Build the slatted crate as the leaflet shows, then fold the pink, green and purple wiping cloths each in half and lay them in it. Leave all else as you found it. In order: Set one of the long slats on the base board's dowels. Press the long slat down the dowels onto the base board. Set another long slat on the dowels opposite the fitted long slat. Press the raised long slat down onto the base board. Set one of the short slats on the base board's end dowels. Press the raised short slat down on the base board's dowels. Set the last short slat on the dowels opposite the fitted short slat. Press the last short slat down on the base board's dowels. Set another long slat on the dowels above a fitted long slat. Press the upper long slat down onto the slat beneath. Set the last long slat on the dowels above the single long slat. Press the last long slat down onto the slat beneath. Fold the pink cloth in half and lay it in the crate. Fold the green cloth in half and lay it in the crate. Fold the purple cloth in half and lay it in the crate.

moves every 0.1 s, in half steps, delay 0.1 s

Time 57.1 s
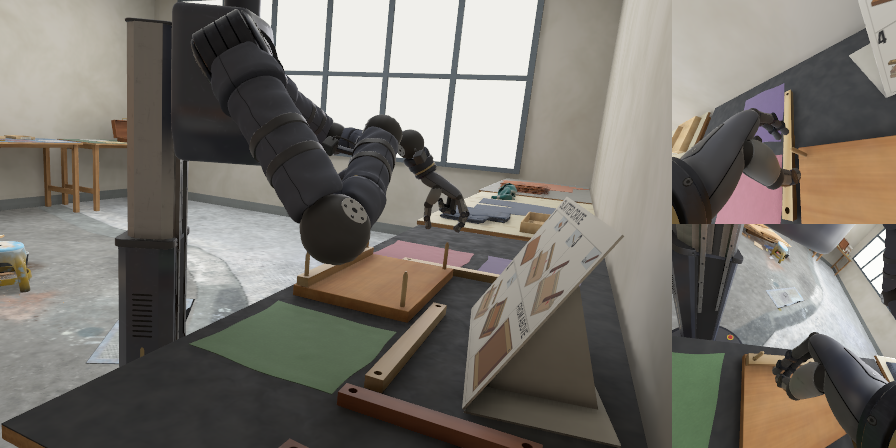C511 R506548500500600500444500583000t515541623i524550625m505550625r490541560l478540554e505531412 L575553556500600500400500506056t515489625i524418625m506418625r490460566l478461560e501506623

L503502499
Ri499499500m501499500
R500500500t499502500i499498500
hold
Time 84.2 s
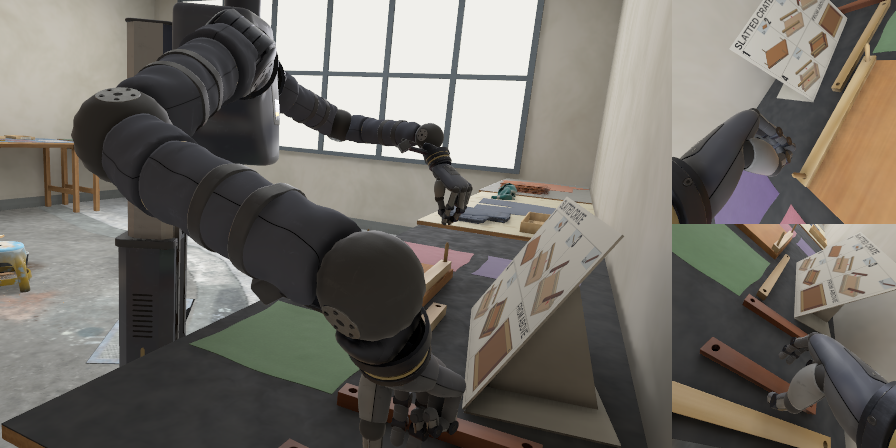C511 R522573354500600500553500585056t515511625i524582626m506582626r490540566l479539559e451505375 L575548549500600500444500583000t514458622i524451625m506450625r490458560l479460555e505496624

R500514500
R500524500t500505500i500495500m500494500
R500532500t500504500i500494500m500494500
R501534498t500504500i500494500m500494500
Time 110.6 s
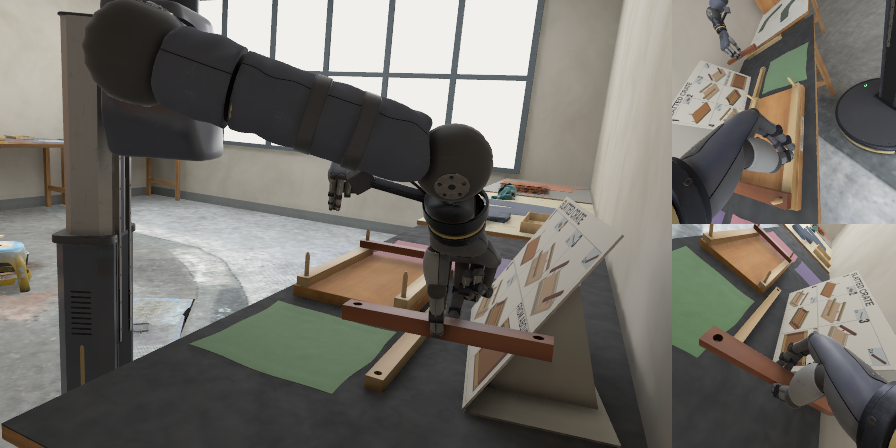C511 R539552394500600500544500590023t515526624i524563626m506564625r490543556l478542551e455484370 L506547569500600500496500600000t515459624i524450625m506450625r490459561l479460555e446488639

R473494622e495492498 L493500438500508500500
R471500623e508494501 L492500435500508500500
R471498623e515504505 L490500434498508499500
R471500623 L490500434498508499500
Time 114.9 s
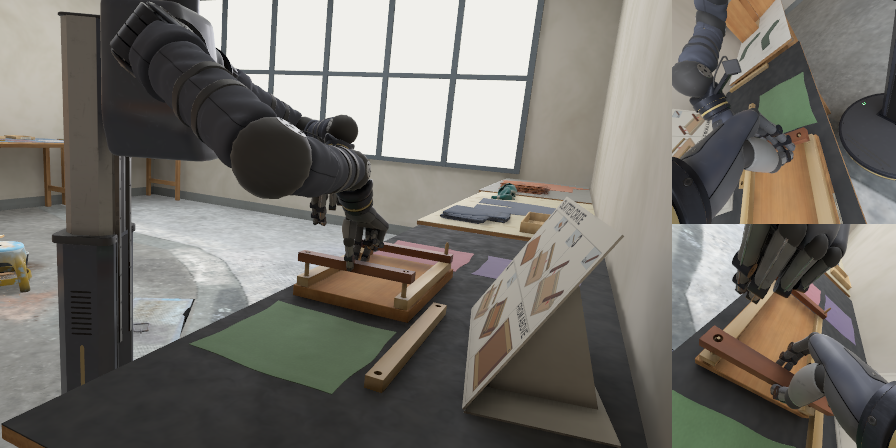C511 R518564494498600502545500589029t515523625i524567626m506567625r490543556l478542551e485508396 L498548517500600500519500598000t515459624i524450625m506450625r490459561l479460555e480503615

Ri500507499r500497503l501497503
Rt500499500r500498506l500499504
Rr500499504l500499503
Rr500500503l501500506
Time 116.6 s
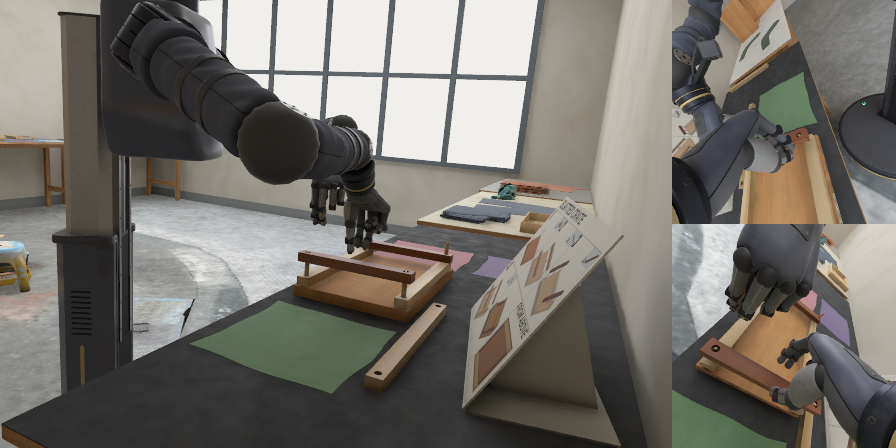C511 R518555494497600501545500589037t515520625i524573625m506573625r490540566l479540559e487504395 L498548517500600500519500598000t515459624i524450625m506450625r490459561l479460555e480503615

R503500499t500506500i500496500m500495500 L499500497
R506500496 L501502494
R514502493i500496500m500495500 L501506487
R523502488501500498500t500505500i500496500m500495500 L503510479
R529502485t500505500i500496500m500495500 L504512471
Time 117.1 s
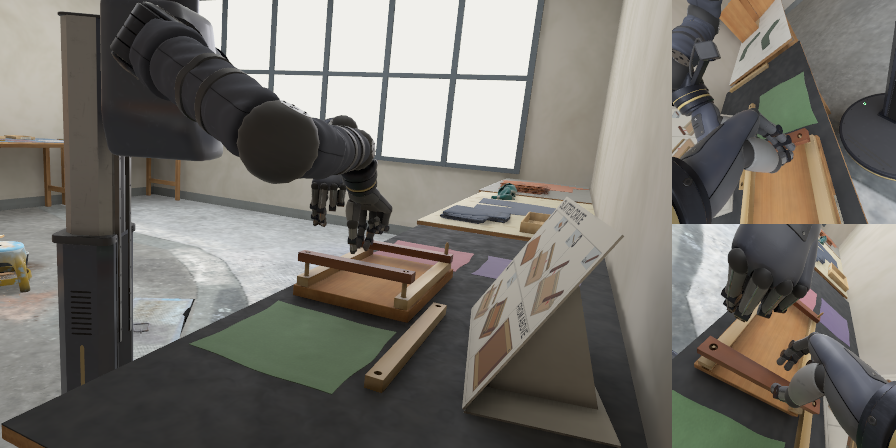C511 R519555494497600501545500589028t515526625i524569625m506568625r490540566l479540559e487504395 L498548516500600500519500598000t515459624i524450625m506450625r490459561l479460555e481504613

R535504481499500497500i500496500m500495500 L505514465
R540504479t500504500i500496500m500495500 L505516460
R540504479499498497500t500505500i500496500m500495500 L507518461
R537504482499498497500i500495500m500495500 L506520468
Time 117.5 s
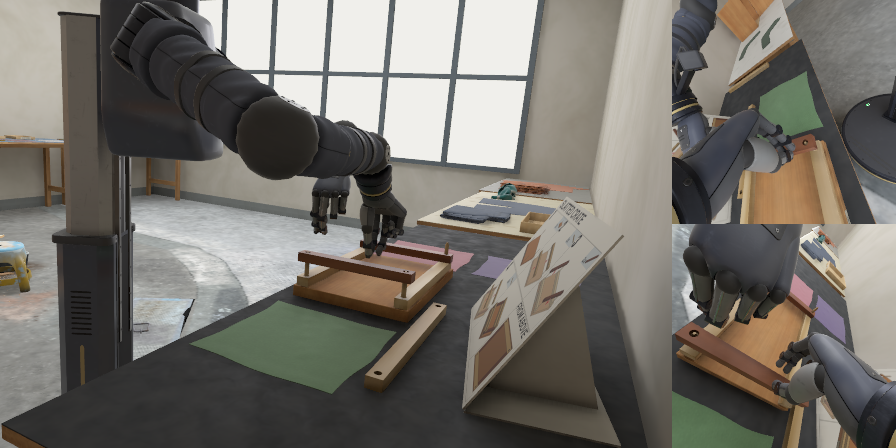C511 R527556489498600501545500589018t515531625i524564625m506562625r490540566l479540559e487502394 L499551508500600500519500598000t515459624i524450625m506450625r490459561l479460555e485507607

R532502484t500505500i500495500m500495500 L504522477
R525502489t500505500i500495500m500495500 L501520487
R516502494499500497500t500505500i500495500m500495500 L500514496
R508504497t500505500i500495500m500495500 L500512500
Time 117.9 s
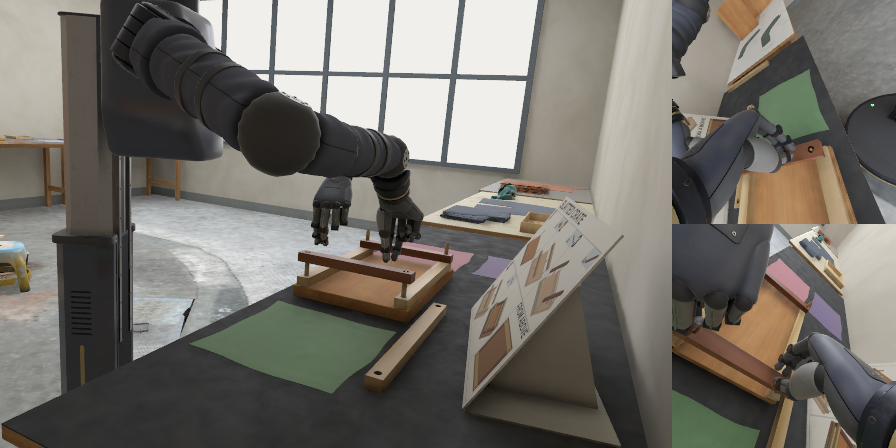C511 R534557486500600500544500590004t515537625i524558625m506555626r490540566l479540559e487501394 L500556502500600500519500598000t515459624i524450625m506450625r490459561l479460555e487510602

R503508499t500505500i500495500m500496500 L500512500
R498516499t500503500i500496500m500499500 L500516500
R498520499t501511496i499495498m500495497r500500499l500500499 L500518500
R500520500t502525488i497488495m499488493r500500497l500500498 L500518500
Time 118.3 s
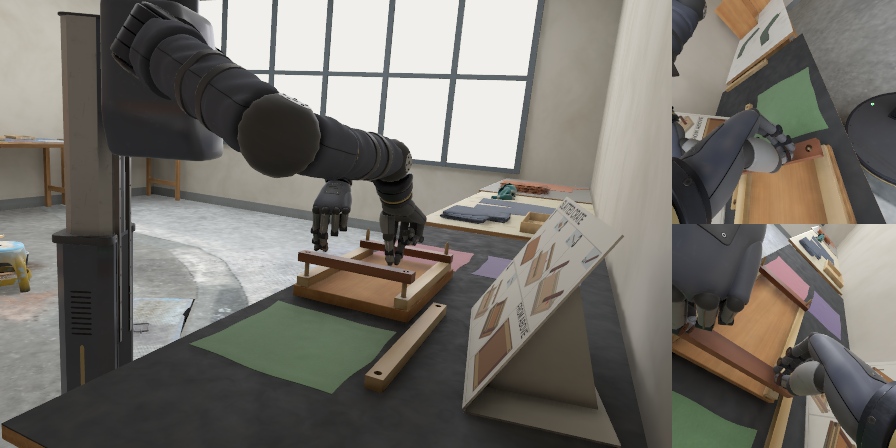C511 R535559485501600500544500590000t516541625i524553626m506551626r490540566l479540559e487502394 L500559503500600500519500598000t515459624i524450625m506450625r490459561l479460555e486511602

R500516500t503530485i496487494m499485492l500500497 L500516500
R500514500t505538476i495482490m498481488r500500497 L500512500
Ri495481490r500500497l501500498 L500506500t502482492i497509496m499508495
Rr500500497l501501498 Lt504468483i495516493m498515491r500500499
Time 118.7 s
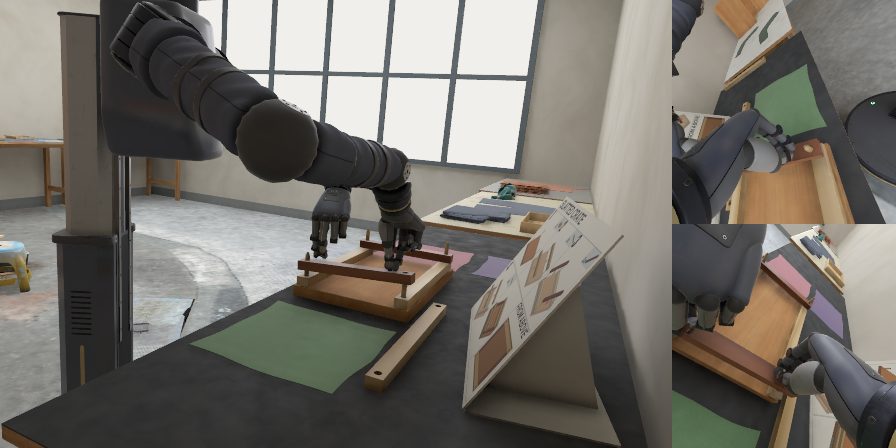C511 R535562485501600500544499590000t515547623i523552625m505548624r490540563l479540557e487503394 L500563503500600500519500598000t515459624i524450625m506450625r490459561l479460555e485513601

Rt506534478r500500497l501501498 Lt506461476i494520490m498519488r500499498l500499498
Rr500500497l500500498 Lm498518488r500499497
Rl500500498 Lt506465478l500499498
Rr500501497l500500498 Lr500499497l500499498
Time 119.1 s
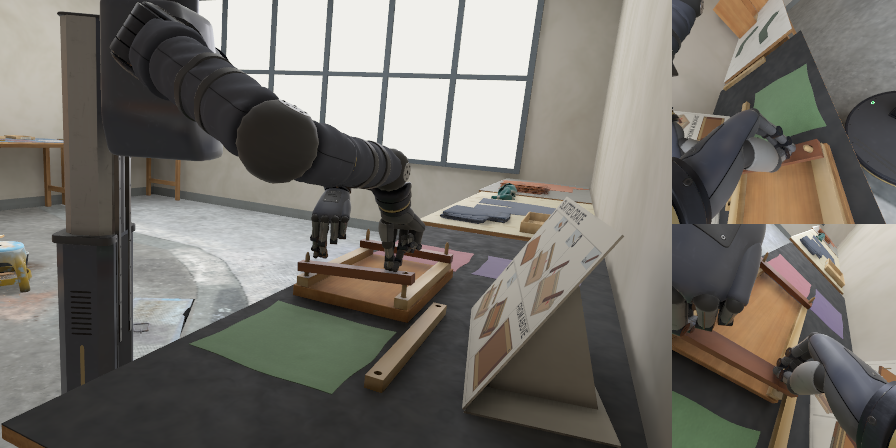C511 R535562485501600500544500590000t515548622i524551625m506548624r490540559l479540554e487504394 L500563502500600500519500598000t515453622i524451625m506453624r490458559l478459553e485513601

Rt505531480i495483491m499485490l500501498 Lt504473484i495515492m499513492l500499498
Rt503524486i497488494m499489493r500501497l500501498 L502500501t502486493i498508497m499506497r500499498l500499498
Rt501516491i498492496m499493496l500501498 Lt500493496i499505498m499503499r500499498l500499498
Rt500508496i499496499m499497499r499501498l500501498 Lt499499498i500502499m499500500r500499498
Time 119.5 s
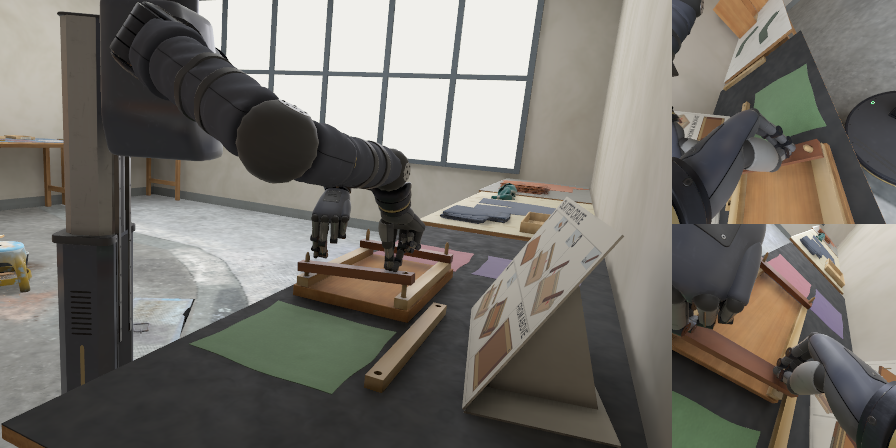C511 R535562485501600500544500590000t515548622i524551625m506548624r490541556l479541552e487504394 L500563503500600500519500598000t515453622i524451625m505453624r490457556l478458551e485513601

Rt499498500i498501501m499501501r499501498l500501498 Lt499504500i499499500m501498501r500499498l500499498
Rt499496501i499502501m501503502r499502500l500501500 Lm501498501r500500501l501501501
R501508498t499497500r500501502l500499502 L501502498r500501503l501502503
R501512498r500500504l501499503 L501506498r500502504l501502504
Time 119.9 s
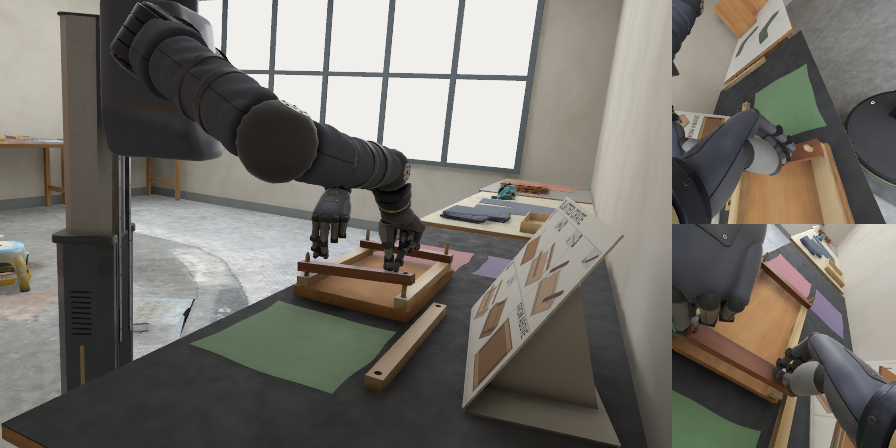C511 R535562485501600500544499590000t515546622i525552625m505548624r490543555l478542550e486504394 L500563503500600500519500598000t515457622i524449625m505451625r490457555l478458550e485513601

R500516500t499498500r500499504l501498503 L500510500i500501500r500501504l501501503
R500516500m499503502r500499503l501499503 L502510501l501501502
R499520497 L502512501
R499524497i501501501r500500501 L502512501l500500501
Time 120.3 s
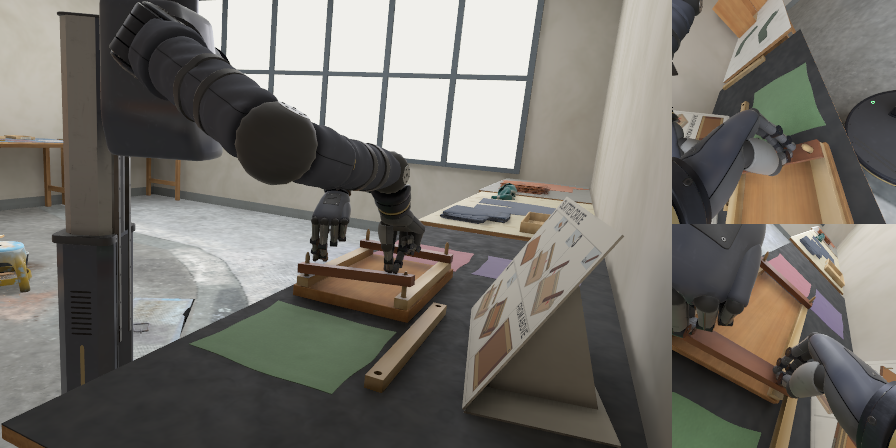C511 R535564486501600501544499590000t515545622i524552625m505547623r490542559l479540554e486504395 L500565503500600500519500598000t515457622i525449626m505451625r490458560l479460554e485514601

R501522498r500500501 L503512499l500500501
R501520498 L501510498
R498518499 L500510500i499502500
R498520499 L500510500
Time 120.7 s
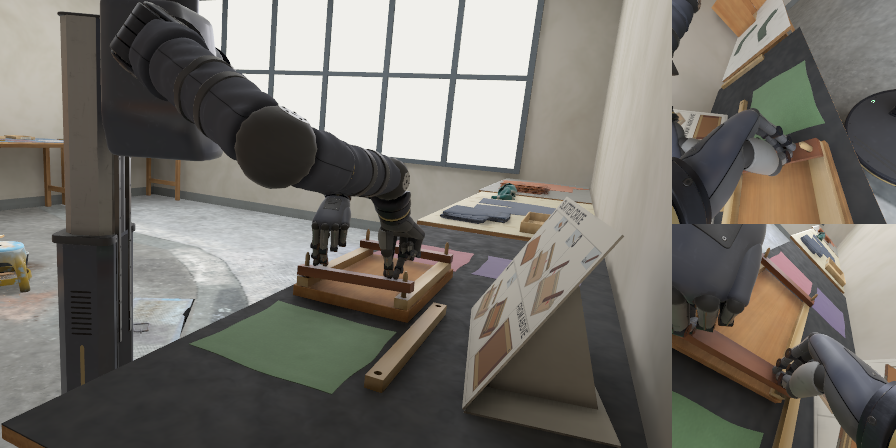C511 R535566485501600501544499590000t515545622i525551626m504547624r490542560l479540554e486505395 L500567502500600500519500598000t515457622i525450626m505451625r490458560l478460555e484514601

R498516499 L502508501
L502506501
Rm500503501
Rt500499500
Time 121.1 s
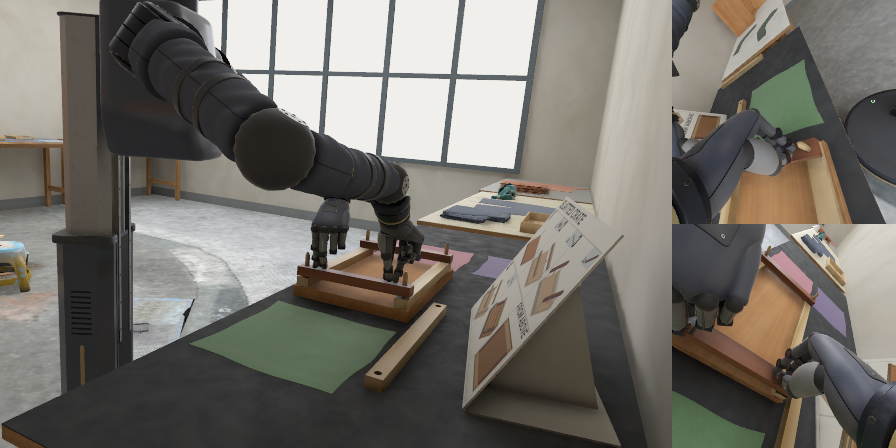C511 R535568485501600501544499590000t515545622i525552626m504548625r490542560l479540554e486506395 L500568502500600500519500598000t515458622i524451625m505451625r490458560l478460555e484515601

R498508499
R498512499 L502506501
R498518499 L502512501
R498522499i500502500 L502516501
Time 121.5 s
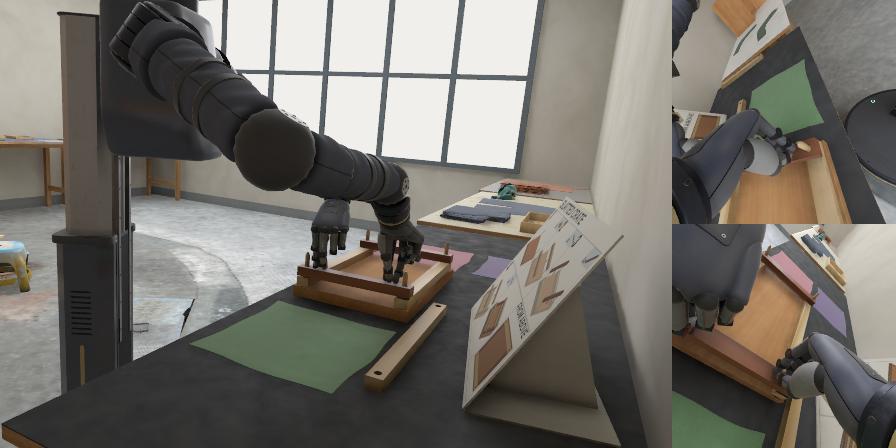C511 R535568485501600501544499590000t515544622i525551625m504550625r490542560l479540554e486506395 L500569502500600500519500598000t515458622i524451625m505451625r490458560l478460555e484515600

R498524499 L501522503
R499526497 L503524503
R500526496m500501501 Lt502482493i498507497m499506497r500501501
Rm500501501 L505524504502500501500t504468483i496514492m499513491r500501500
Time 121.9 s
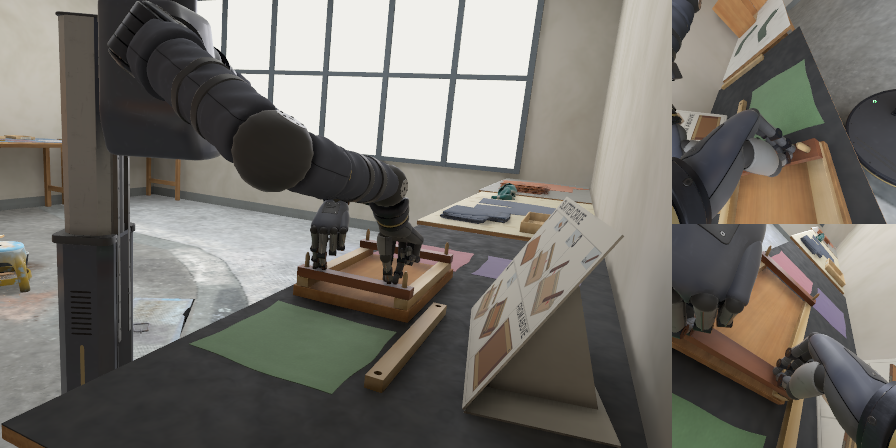C511 R535569486502600501544498590000t515543622i524550624m504549624r490542560l479540554e486507396 L500569502500600499519501598000t514459623i523452625m505452624r490458560l478460555e484516600

Lt506462478i495517490m499516489r500500498l500499498
Rt500500499
R500508496t500496500i502507502m500504501r500500501l500500501e504492500 L508514506i496517490r500499497
R500480500t500482502i503519504m499516503r500499503l501499502 L505500502l500499498
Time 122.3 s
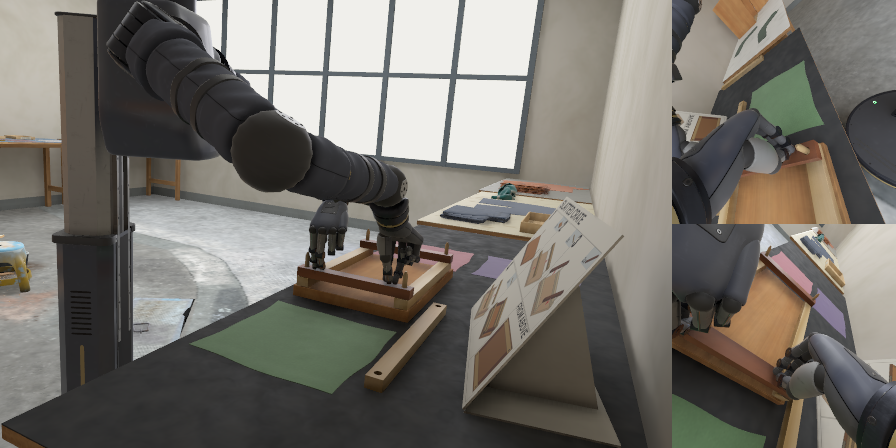C511 R535569486502600501544498590000t515543622i524550624m504549624r490542560l479540554e486507396 L499569502500600499519501598000t514453621i522452624m506453624r490458559l478459553e483516600

R503448499499506502500t500469502i502531503m500525503r500499505l501498503 L502490501t506467480m498516489r500499498
R505420494500518500500t500470501i500522501m501525501r500499505l501498503 L500482500
R501432483500532500500t500481500i499517498m502520499r500500502l500500502 L498476499
R503466473500546500500i498507498r500500501l500500501 L498472499t504472482i495516492m498514491r499499498l500500499
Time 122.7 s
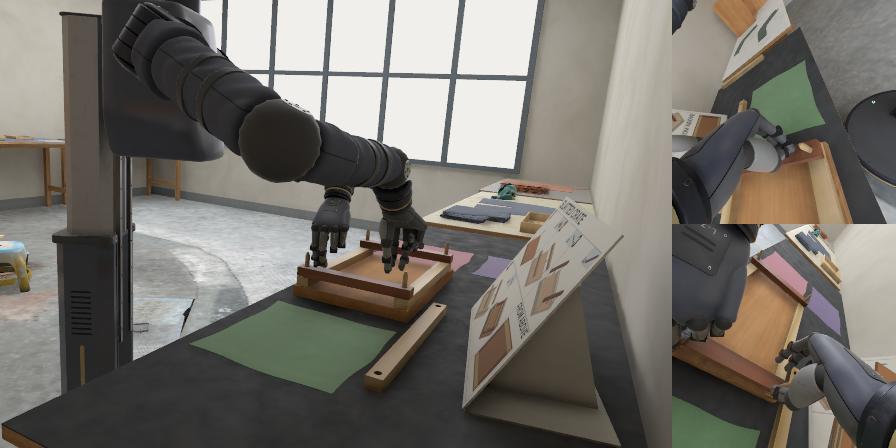C511 R536557485501600500553499585048t515514624i526578628m504575627r490540565l479538558e486501392 L500566502500600500519500598000t515452621i523452625m506453624r490457556l478458551e484514601

R509492465499554502500t500498500l500501501 L498468499t502483490i498510496m499509495l500499498
R513500462499558502500i499501499r500500501 L500464500t501490495i499506498m498505498r500499498e511478505
R513500457500558500500t500501500m500500499 L500460500t500495496i499503499m497502499r500499498l500499498
R513500451500556500500 L497460501t498504500i498498501m497498501r500499498
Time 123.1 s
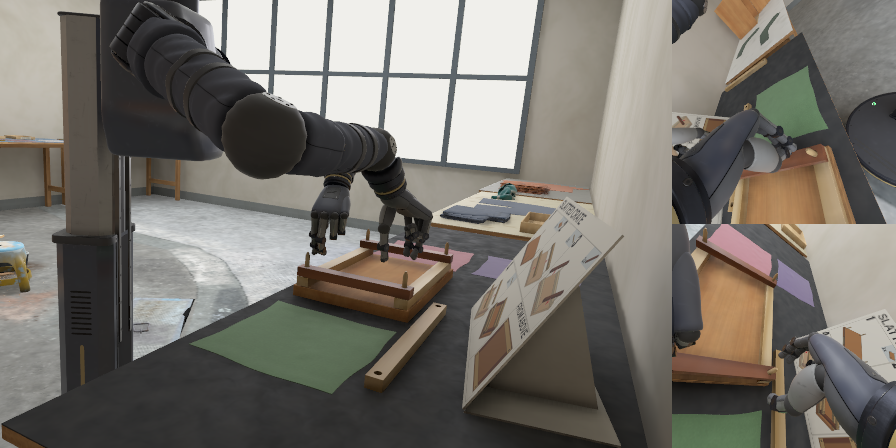C511 R537554478500600500579500561059t515510624i524583626m505583626r490540566l479539559e483502390 L500560502500600500519500598000t517453622i526452625m507452624r490457555l477457550e486511601

R513502447500556500500 L497462501t499506501i499498501r500500501l501501501
R514504445500558500500t500501501i499499500m501500500 L500468500r500501503l501502503
R516508446500558500500e493504497 L502474501t500503500r500502505l501502504
R513514451500556500500 L500480500r500502504l501502504
